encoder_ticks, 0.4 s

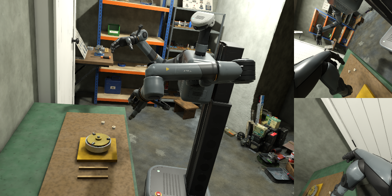R joints 27 54 4 114 -89 63 -119, 509 -103 351, -3 92 -38, 100 1 -5, 96, tips 17 -13 122, 29 106 123, 6 107 125, -18 107 121. L joints 76 138 -84 121 162 -65 -115, 372 416 187, 45 -11 -89, -3 99 -14, 46, tips 17 -4 123, 27 -89 124, 6 -44 75, -13 -40 67. Torso joints 574. Camera 322 1357 648, -1 -92 -38, -99 -5 13
2354,2659,2094,3344,1035,2767,694,96,17,-13,122,29,106,123,6,107,125,-18,107,121,2907,3623,1092,3423,3891,1314,738,46,17,-4,123,27,-89,124,6,-44,75,-13,-40,67,574

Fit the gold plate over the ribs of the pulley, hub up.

done
